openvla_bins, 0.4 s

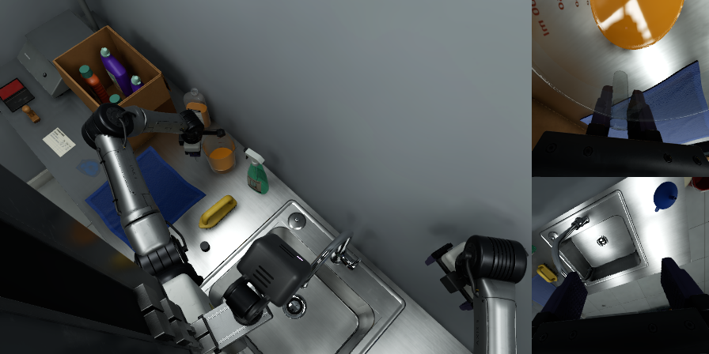R 381 211 816, 2 43 90, 50 77 -39, 94. L -260 -99 1471, -6 43 90, 1 90 -43, 22. Base. Camera 1386, -2 -43 -90

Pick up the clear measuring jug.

128 128 128 128 128 128 255 128 128 128 127 128 128 136 128 128 128
